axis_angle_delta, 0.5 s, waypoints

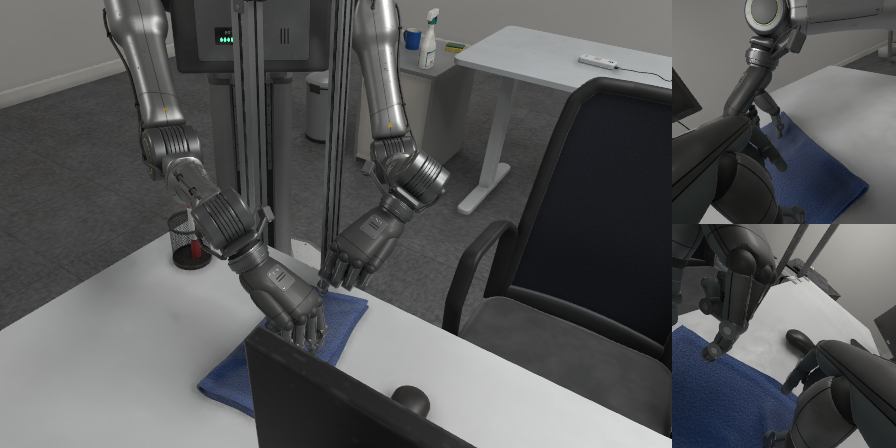R 786 16 793, 1 1 -100, 62 79 2, 32, tips 18 22 148, 18 90 149, 8 52 88, -12 48 79, -25 46 71. L 674 107 819, -11 -26 -96, -66 74 -12, 30, tips 18 -22 148, 18 -88 149, 8 -51 88, -12 -48 78, -25 -47 71. Camera 1438 -70 1482, -81 18 -56, 18 98 5

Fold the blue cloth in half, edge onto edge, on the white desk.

right position: 0.0 0.0 0.0; gripper: 3.1; thumb: 0.0 0.0 0.0; index: 0.0 0.0 0.0; middle: 0.0 0.1 0.0; ring: 0.0 0.0 0.0; little: 0.0 0.0 -0.1
left position: 1.0 0.9 0.2; rotation: 0.17 0.56 0.81 12.0; gripper: 3.0; thumb: 0.0 0.0 0.0; index: 0.0 0.0 0.0; middle: 0.0 0.0 -0.1; ring: 0.0 0.0 0.0; little: 0.0 0.0 0.0
